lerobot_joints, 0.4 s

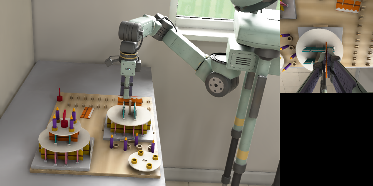R joints 27 116 -72 106 -60 99 73, 586 229 951, 0 -2 -100, 21 -98 2, 2. Torso joints 545. Camera 336 1499 1570, 14 -89 -43, -98 -19 7
{"j1.pos": 27.3, "j2.pos": 115.9, "j3.pos": -72.4, "j4.pos": 106.2, "j5.pos": -60.3, "j6.pos": 98.9, "j7.pos": 73.1, "grip.pos": 2, "t1.pos": 544.5}

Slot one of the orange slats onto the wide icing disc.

{"j1.pos": 27.4, "j2.pos": 115.2, "j3.pos": -73.4, "j4.pos": 107.4, "j5.pos": -61.2, "j6.pos": 97.9, "j7.pos": 73.5, "grip.pos": 0, "t1.pos": 544.4}
